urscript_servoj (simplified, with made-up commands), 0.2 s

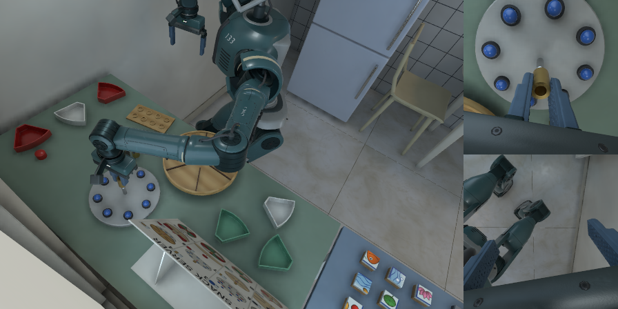R joints 136 24 -100 124 131 -76 28, 262 -38 241, 0 2 -100, 90 -44 -1, 110. L joints 110 72 -114 88 -83 85 -105, 454 459 102, 0 -1 -100, 87 -50 1, 20. Torso joints 324. Base. Camera 266 925 870, -16 -58 -79, -99 8 14
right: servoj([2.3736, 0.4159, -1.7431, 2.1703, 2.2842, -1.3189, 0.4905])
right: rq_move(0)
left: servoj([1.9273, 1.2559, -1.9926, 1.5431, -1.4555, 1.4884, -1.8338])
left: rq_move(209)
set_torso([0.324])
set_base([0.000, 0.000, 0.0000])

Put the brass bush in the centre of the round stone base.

left: servoj([1.9166, 1.2567, -1.9944, 1.5445, -1.4589, 1.4754, -1.8330])
left: rq_move(254)
set_base([0.000, 0.000, -0.0003])
